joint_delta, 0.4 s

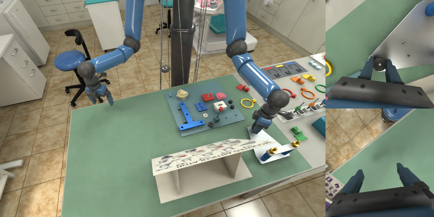R joints 24 15 88 0 -103 -24, 489 -399 87, 0 0 -100, 0 100 0, 94. L joints 27 24 65 0 -88 -133, 521 437 28, 1 0 -100, 96 -28 1, 35. Torso joints 790. Base. Camera 1016 54 761, -61 -13 -79, -15 99 -4

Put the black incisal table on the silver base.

R494504496498499505500 L501509454500532501491 T499 B500500500
